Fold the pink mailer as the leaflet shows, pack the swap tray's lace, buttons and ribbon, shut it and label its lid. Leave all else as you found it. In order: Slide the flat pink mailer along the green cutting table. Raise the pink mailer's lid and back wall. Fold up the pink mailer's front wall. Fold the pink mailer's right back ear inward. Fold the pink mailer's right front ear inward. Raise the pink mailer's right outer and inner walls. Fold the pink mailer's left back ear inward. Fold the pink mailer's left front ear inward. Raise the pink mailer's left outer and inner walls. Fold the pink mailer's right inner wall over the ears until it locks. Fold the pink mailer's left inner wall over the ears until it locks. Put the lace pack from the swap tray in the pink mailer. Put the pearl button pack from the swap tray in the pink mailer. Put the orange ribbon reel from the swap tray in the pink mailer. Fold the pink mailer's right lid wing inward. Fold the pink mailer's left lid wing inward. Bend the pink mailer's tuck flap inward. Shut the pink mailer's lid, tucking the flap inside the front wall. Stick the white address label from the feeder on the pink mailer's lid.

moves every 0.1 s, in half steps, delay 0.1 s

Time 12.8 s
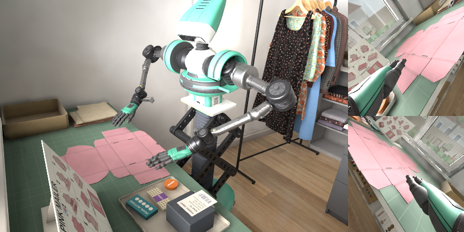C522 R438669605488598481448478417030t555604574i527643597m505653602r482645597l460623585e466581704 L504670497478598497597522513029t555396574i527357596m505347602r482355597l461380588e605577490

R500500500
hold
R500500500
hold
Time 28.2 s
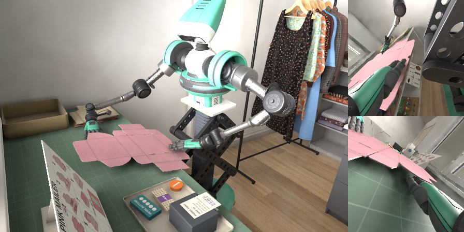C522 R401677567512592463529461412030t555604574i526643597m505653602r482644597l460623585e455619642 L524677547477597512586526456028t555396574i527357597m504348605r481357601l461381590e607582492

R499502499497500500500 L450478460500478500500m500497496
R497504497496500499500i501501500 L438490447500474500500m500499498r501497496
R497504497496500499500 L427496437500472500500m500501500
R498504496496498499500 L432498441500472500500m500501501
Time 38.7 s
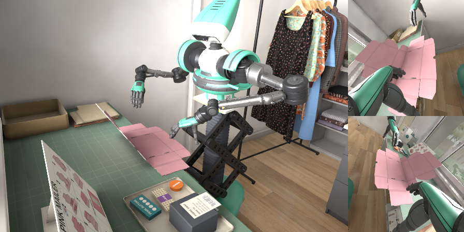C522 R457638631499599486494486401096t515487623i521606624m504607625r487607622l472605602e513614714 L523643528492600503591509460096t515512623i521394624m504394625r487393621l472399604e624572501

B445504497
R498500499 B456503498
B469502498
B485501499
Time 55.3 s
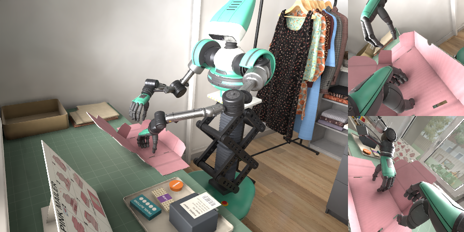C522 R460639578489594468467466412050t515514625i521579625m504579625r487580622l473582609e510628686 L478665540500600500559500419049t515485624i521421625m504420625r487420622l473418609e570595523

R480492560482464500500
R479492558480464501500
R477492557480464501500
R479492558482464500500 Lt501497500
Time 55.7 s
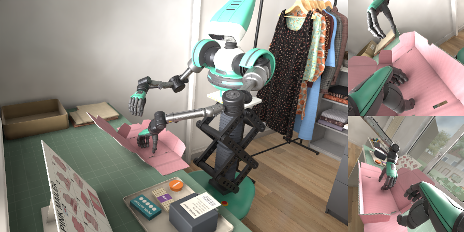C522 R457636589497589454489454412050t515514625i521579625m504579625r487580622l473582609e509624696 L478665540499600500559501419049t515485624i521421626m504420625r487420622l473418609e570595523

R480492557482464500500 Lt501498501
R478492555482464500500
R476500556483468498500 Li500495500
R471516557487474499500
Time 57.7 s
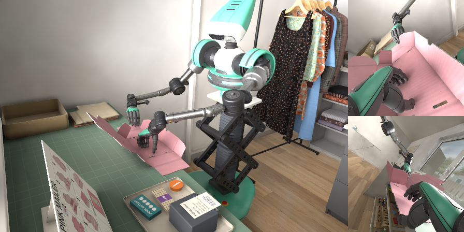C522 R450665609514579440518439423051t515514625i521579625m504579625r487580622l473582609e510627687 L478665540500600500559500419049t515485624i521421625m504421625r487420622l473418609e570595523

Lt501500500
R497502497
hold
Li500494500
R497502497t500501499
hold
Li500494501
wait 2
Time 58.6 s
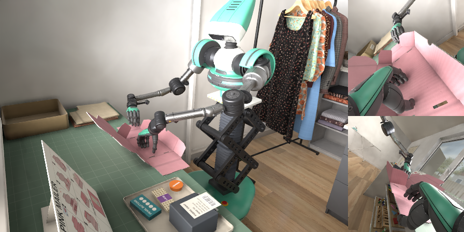C522 R450665609514579440518439423050t515515624i521579625m504579625r487580622l473582609e510627687 L478665540499600500559500419050t515485624i521421625m504420625r487420622l473418609e570595523

R498478496503498500500t500500501 Lt500500501
R499452492507498501500
R498438487511496502500
R500440484514496502500e482480521
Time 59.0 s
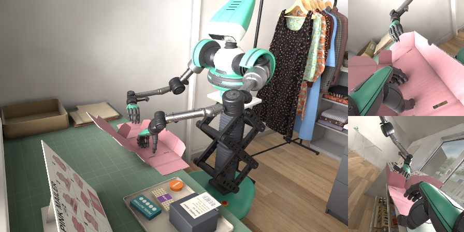C522 R451657608514581444520442421051t515514625i521579625m504579625r487580622l473582609e509626690 L478665540500600500559500419049t515485625i521421626m504420625r487420622l473418609e570595523

R501442480516496503500t499501500 Lt501501501i501493500
R504442474515496505500
R508446467517496504500
R511452460520494504500
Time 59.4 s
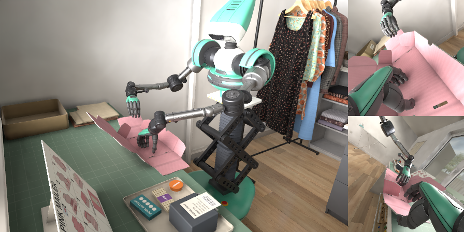C522 R452647605513587452523450417051t515513625i521579625m504579625r487580622l473582609e506623692 L478665540500600499559500419050t515486625i521420625m504420625r487420622l473418609e570595523

R512454455523494507500
R515456452523492507500t499502500 Lt501501500
R515460449523492507500 Li500495500
R517468446520494507500
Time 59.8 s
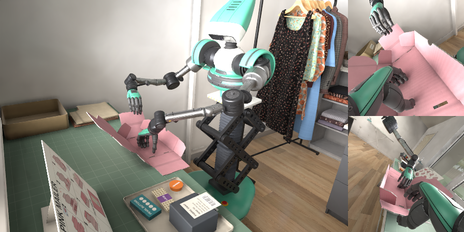C522 R456637596510594469530467411051t515513625i521579625m504579625r487580622l473582609e498617687 L478665540500600499559500419051t515486625i521420625m504420625r487420622l473418609e569595523

R519472442519494506500
R520474440518494507500t500503499 Li500496501
R520480440518492507500
R521488439516492506500
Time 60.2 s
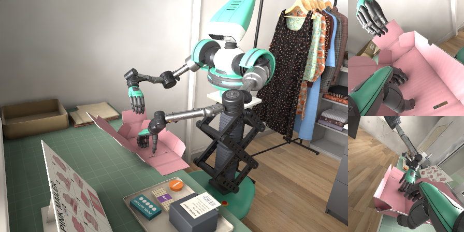C522 R460632585507598481535480409050t515514624i521579625m504579625r487580622l473582609e493614678 L478665540500600500559500419051t515486625i521420625m504421625r487420622l473418609e570595523

R521492439515494505500
R521494439512496505500t500502500 Lt501500500
R523500440507496504500 Li500496500
R523506440
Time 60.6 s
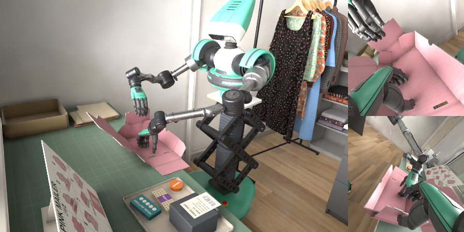C522 R465630574504599490540489409050t515515624i521579625m504579625r487580622l473582609e490611667 L478665540499600500559500419051t515486624i521420626m504420625r487420622l473418609e570595523

R523516443
R521524449
R509520471 Li500497500
R495508496
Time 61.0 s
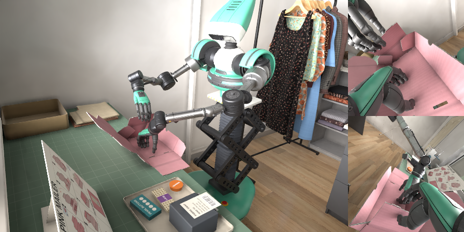C522 R469633565504599490540490409050t515514624i521579625m504579625r487580622l473582609e492611660 L478665540500600500559500419051t515486624i521420625m504420625r487420622l473418609e570595523

R478492531
R466484558 Li500498501
R460488577495504496500t500501501
R459496581490506494500t501500501
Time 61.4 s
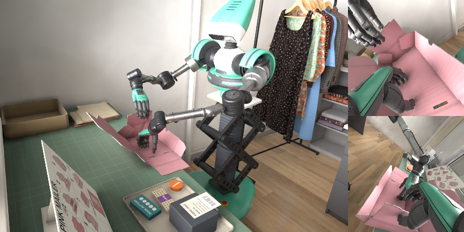C522 R464631575504599489539488409049t514515624i521579625m504579625r487580622l473582609e491611668 L478665540499600500559500419051t515486624i521420625m504421625r487420622l473418609e570595523

R460498582485506493500
R460492579484506491500 Lt501499501
R460476574485506493500
R463462564490506494500t500500499 Li500498500
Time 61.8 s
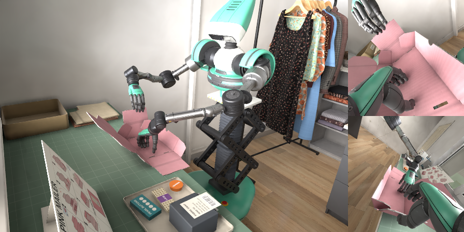C522 R457628591508597478534476409050t515515625i521579625m504579625r487580622l473582609e493613682 L478665540500600500559500419051t515486624i521420626m504420625r487420622l473418609e570595523

R476470537
R488490514498500499500t500499500
Rt500499500
hold
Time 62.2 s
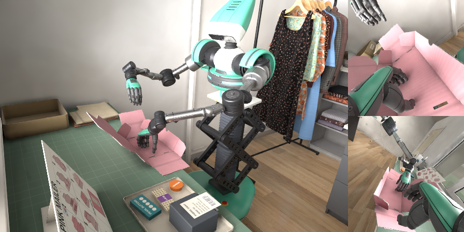C522 R455624596508596475533473409050t515514624i521579625m504579625r487580622l473582609e493612685 L478665540500600500559500419051t515486625i521420625m504420625r487420622l473418609e570595523

hold
L503504497501498498500t501499500i500499501
R495504490503500500500 L501474496501496498500
R493510465512492505500 L503434487
R491516440523484510500 L510400479i500501500
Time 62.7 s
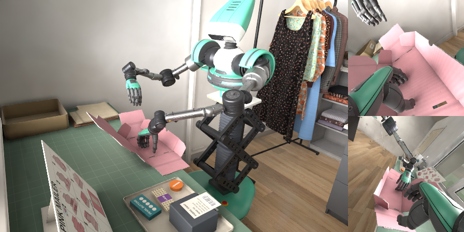C522 R454624595509597475533474409050t515514624i521579625m504579625r487580622l473582609e493612685 L479664540501600500560499420051t516485625i521419626m504420625r487420622l473418609e570595522

R492522421529480515500 L519390475t499501500i500502499e527448465
R490524417529480515500 L521398470502498501500
R495520432524484513500 L515424465504488498500
R501516453515490507500 L510454461510478495500
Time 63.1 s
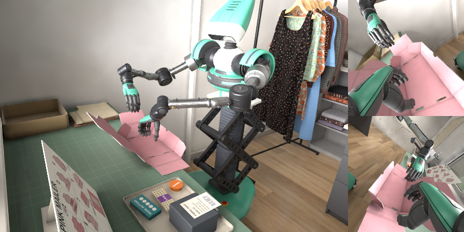C522 R452629580502600496547495412050t515514624i521579625m504579625r487580622l473582609e486603662 L481641534499600500562500421050t515486625i521421625m504420625r487420622l473418609e577585515

R507514474 L504478459511470494500
R510510482 L504492456511464494500
R510510485 L504500453514462493500
R513510482 L504500453514462493500
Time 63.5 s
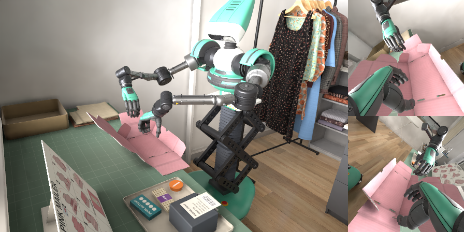C522 R453631575500600500549500413050t515514624i521579625m504579625r487580622l473582609e487603658 L483637526503600507577502437050t515486625i521421625m504420625r487420622l473418609e581584513

R513510482 L504500453514462493500
R512510484 L504498453512460495500
R510510485 L504500453512460495500
R512510484 L504500453512462492500e514492493
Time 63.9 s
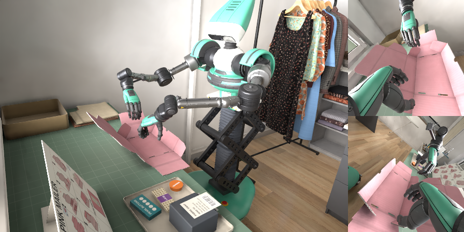C522 R455633571500600500549500413050t515514624i521579625m504579625r487580622l473582609e488604656 L483637517504598518592504460050t515486625i521421625m504420625r487420622l473418609e584584511

R512508484 L502500454512462492500e511490494
R512510484 L504498453512462495500e511492494
R510510485 L504500453512462495500e512496495
R512508484 L504498453512462495500
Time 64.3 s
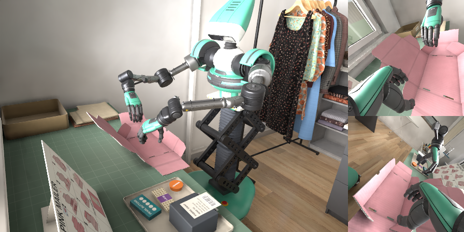C522 R457635568500600500549500413050t515514624i521579625m504579625r487580622l473582609e488604654 L484637508502596527599502486050t515486625i521421625m504420625r487420622l473418609e587582510

R512510484 L504500456514462493500
R512508484 L504498453514462493500
R510508485 L505500454514462493500
R510510485 L504500456511462494500
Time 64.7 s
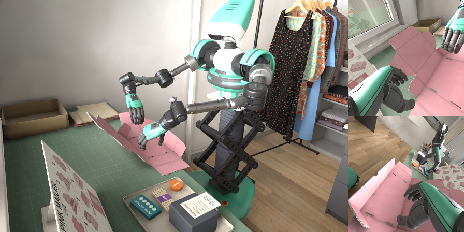C522 R459637565500600500549500413050t515514624i521579625m504579625r487580622l473582609e489605652 L484637499498593537599497512050t515486625i521421625m504420625r487420622l473418609e588582509

R510522485 L503508463510466495500
R510540488 L498518475508472497500
R505570494 L493540496505484497500
R501594498 L485556514
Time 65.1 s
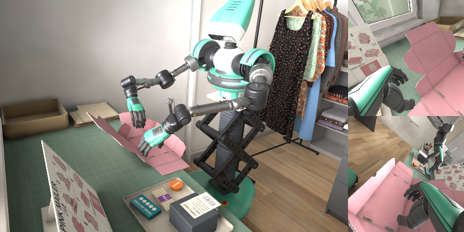C522 R461643562500600500549500413050t515514624i521579625m504579625r487580622l473582609e491607650 L484639492493591542594492533050t515486625i521421625m504420625r487420622l473418609e588583510

R502602501 L485560524
R500592503 L487548518e486514509
R502572501 L492528512
R502552501
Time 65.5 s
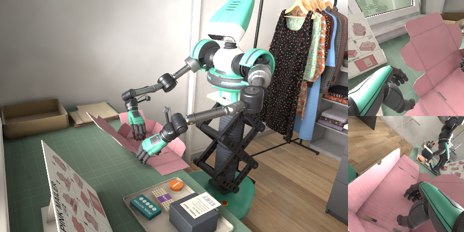C522 R461662562501600500549500413050t515514624i521579625m504579625r487580622l473582609e495611648 L481650496493590542594491534050t515486625i521421625m504420625r487420622l473418609e585586511

R500534503
Rm500501501 L498502499
Rt500502501i500503501
Rm500502501
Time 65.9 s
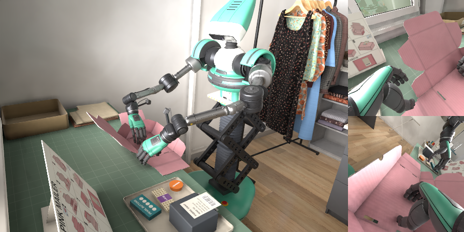C522 R462663561500600499549499413050t515512624i521577625m504578625r487580622l473582609e495611648 L482650497493590542594492534050t515486625i521421625m504420625r487420622l473418609e585586512

Rt500503501i500504501
Rt499504500i500505501
R499534504503500500500m500503501
L494504495
Rt499504500i499506501 L492504493
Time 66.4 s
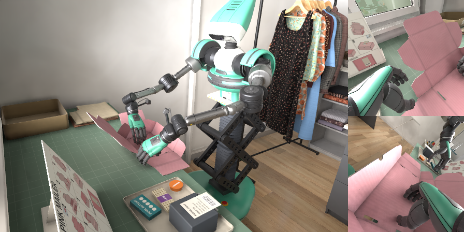C522 R461663561500600499549499413050t516513625i521577625m504578625r487580622l473582609e495611647 L482650497493591542594492534050t515486625i521421625m504420625r487420622l473418609e585587512

Rm500503501
hold
Rt499504500i499507501m500503501
L495504496
Rt499505500 L493510499
Rt498505500i499507500m500503501 L486536509
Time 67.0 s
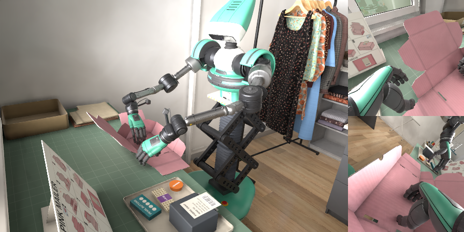C522 R461663561500600499549499413050t516514625i521578625m504579625r487580622l473582609e495611648 L481650496493591542594492534050t515486625i521421625m504420625r487420622l473418609e584587512

Ri499508500 L483560520
Rm500503501 L485570527
R500534503 L491552526498498499500
L510510528497498497500
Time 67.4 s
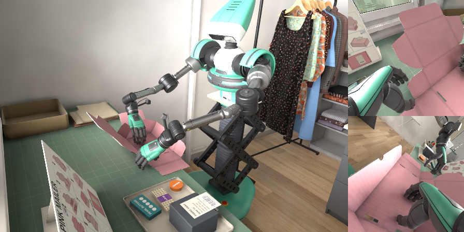C522 R461663562500600499549499413050t516514625i521579625m504579625r487580622l473582609e495611648 L479660501493590542594492534050t515486625i521421625m504420625r487420622l473418609e581592515

Rt498505499 L529472531494498495500
L531452543491500495500
L518454558487500491500e531446477
R500534503 L495462570482502484500e494446492
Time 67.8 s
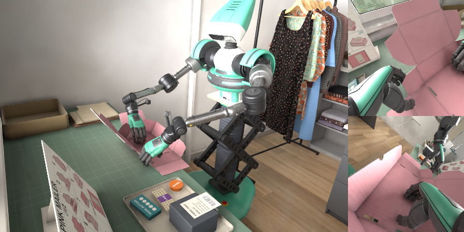C522 R461663562500600499549499413051t515514624i521579625m504579625r487580622l473582609e495611648 L485655508495593537593491536050t515486625i521420625m504420625r487420622l473418609e590584509

Ri500507501m499503501 L477472573477500480500
L458488572476500482500i501501500
Rt497505500 L447498568476502485500
L443512551482502487500
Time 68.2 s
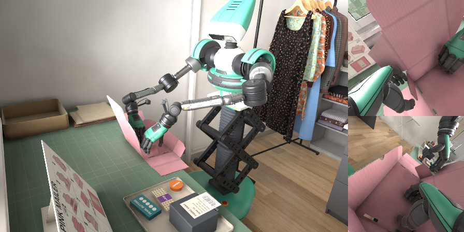C522 R461663561500600498549498413050t515514624i520579625m504579625r487580622l473582609e495611648 L481650521505597522591487538050t515486625i520421625m504421625r487420622l473418609e581578512

L453514530489502491500
Ri501507501 L489492501500502497500
L526464480506500502500
L537440466509500505500e557470468
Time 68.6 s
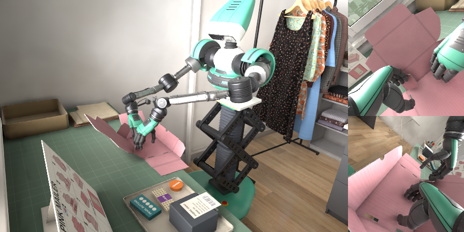C522 R461663562501600498549498413050t515515624i520580626m504580625r487580622l473582609e495611648 L476649526510598516591485538050t515486625i521422625m504421625r487420622l473418609e577577513

Rm500502501 L534440474508502507500e553470472
Rt498503500 L541462493499506510500
Rm501502501 L556494512493510515500
Ri501507500 L570514523487514518500
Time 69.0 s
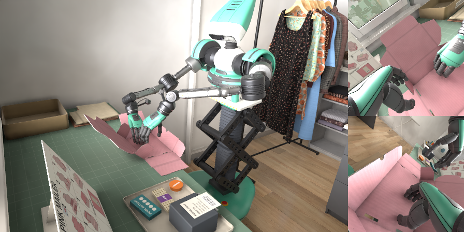C522 R461663562501600498549498413050t515515624i520579626m504580625r487580622l473582609e495611648 L483639523505598518592489537050t515486625i521421625m504421625r487420622l473418609e586573509

Ri501507500 L574522527487516518500
Rm500501501 L574524530487516518500
L573524532487516518500
L573524532486516519500
